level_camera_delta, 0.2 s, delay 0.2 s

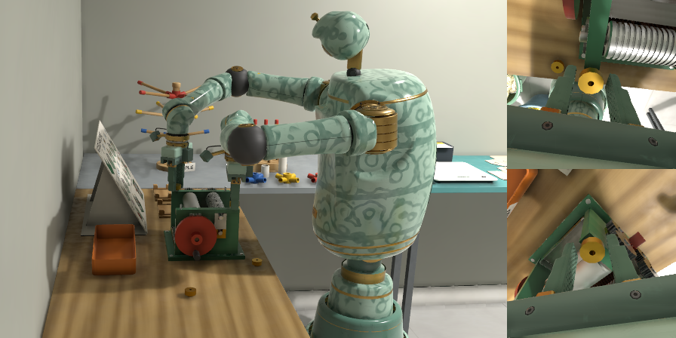R -199 550 1941, -1 100 0, 36 1 93, 36. L -25 551 1798, 0 100 0, -8 0 100, 36. Base. Camera 708, 1 25 97, 100 -5 0

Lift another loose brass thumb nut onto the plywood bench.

R500500500500600499478 L500500499500600500478 B500500500
